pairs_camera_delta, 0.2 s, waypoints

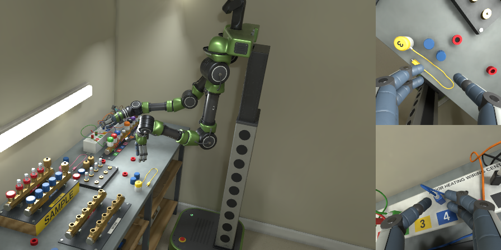R -533 4 2303, -80 48 36, 37 -8 92, 23, tips 0 -20 146, 12 19 146, -12 22 147. L -258 169 1918, -10 90 42, -44 -42 80, 50, tips 0 34 145, 12 -32 146, -12 -32 146. Base. Camera 1119, 10 -90 -41

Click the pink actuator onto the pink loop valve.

R: position x=+18 y=-28 z=-15 rotation rx=+0.0 ry=+0.0 rz=-0.1 grip=+2 thumb thumb_x=+0 thumb_y=+0 thumb_z=+0 index index_x=+0 index_y=+0 index_z=+0 middle middle_x=+0 middle_y=+3 middle_z=+1 | L: position x=-46 y=-13 z=-8 rotation rx=-1.0 ry=+0.2 rz=+2.8 grip=+1 thumb thumb_x=+0 thumb_y=+0 thumb_z=+0 index index_x=+0 index_y=+0 index_z=+0 middle middle_x=+0 middle_y=+0 middle_z=+0 | base forward=+0 left=+0 turn_left=+0.0
